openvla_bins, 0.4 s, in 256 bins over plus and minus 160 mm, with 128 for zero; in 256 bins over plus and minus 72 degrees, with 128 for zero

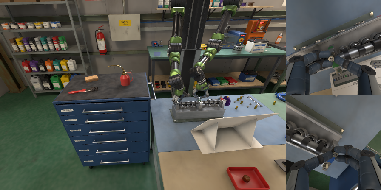R 275 63 1066, 1 83 56, -78 35 -52, 3, tips 0 -10 129, 12 10 131, -12 10 131. L 459 29 1109, 2 83 56, 91 22 -36, 4, tips 0 10 130, 12 -15 131, -12 -7 131. Base. Camera 802, -2 -83 -56

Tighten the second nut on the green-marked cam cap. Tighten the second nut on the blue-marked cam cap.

128 129 126 130 200 177 0 128 128 128 128 127 128 128 127 128 126 129 127 130 197 174 0 128 124 125 128 132 126 128 131 126 128 128 128
